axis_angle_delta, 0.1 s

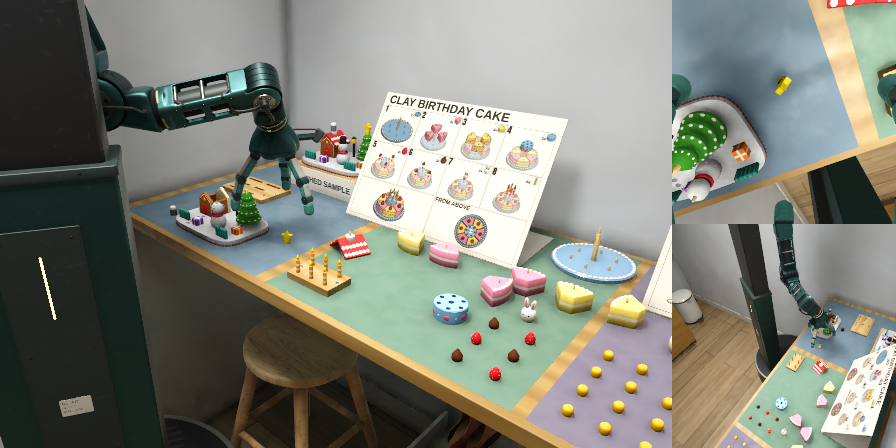R 75 -381 104, 0 0 -100, -90 43 0, 148, tips 0 -83 153, 72 42 153, -72 42 153. Base. Camera -928 -189 498, 87 -27 -41, -30 -95 0

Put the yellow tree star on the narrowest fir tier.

position: 0.0 -1.0 -0.6; rotation: 0.00 0.00 -1.00 2.0; gripper: 12.8; thumb: 0.0 1.2 0.0; index: -1.0 -0.6 0.0; middle: 1.0 -0.6 0.0
base: 0.0 0.0 0.0
